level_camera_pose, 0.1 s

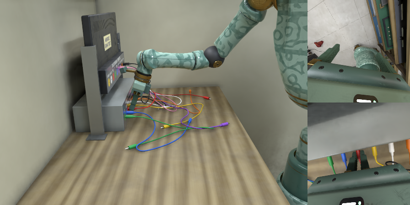R -108 396 1187, -36 93 3, 6 -1 100, 11. L 505 345 509, 0 100 0, -77 0 64, 110. Base. Camera 1230, -1 31 95, 100 5 0
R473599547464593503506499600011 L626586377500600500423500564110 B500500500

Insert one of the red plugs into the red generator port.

R473599547464593503506499600023
